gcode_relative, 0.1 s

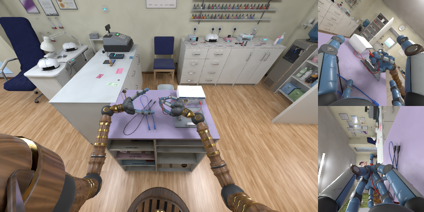R 714 99 129, 44 90 2, -63 32 -71, 5, tips 0 -10 180, 12 0 179, 0 15 179, -12 0 180. L 685 201 128, 50 -87 0, 0 1 100, 195, tips 0 110 179, 109 0 179, 0 -109 179, -110 0 178. Base. Camera 115 15 702, 68 12 -72, 17 -98 0

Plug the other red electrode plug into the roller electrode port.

T1 G91 G1 X-1.4 Y-1.5 Z0.0 A0.0 B0.0 C0.0 S0.0
T2 G91 G1 X0.0 Y0.0 Z0.0 A0.0 B0.0 C0.0 S189.1
T2 M100 (thumb) 0.0 -11.4 0.2
T2 M100 (index) -5.2 0.0 0.2
T2 M100 (middle) 0.0 5.9 0.3
T2 M100 (ring) 6.6 0.0 0.9
